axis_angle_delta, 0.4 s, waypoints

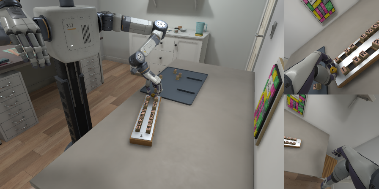R 469 -328 1261, 0 0 -100, 100 0 0, 96, tips 15 -12 123, 21 106 124, 4 106 125, -13 107 122, -28 104 102. L 478 214 914, 0 0 -100, -90 -43 0, 19, tips 15 -30 124, 24 -64 125, 6 -63 125, -10 -40 62, -21 -40 56. Base. Camera 1046 -487 1434, -59 63 -50, 73 69 1

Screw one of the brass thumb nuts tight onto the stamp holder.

right position: 0.0 0.0 0.0
left position: 0.0 0.0 0.1; rotation: -0.09 -0.16 -0.98 2.0; gripper: 2.6; thumb: 0.0 0.4 0.1; index: 0.0 -0.4 0.0; middle: 0.0 -0.4 0.0; ring: 0.0 0.0 0.1; little: 0.0 0.0 0.2
base: 0.0 0.0 0.0
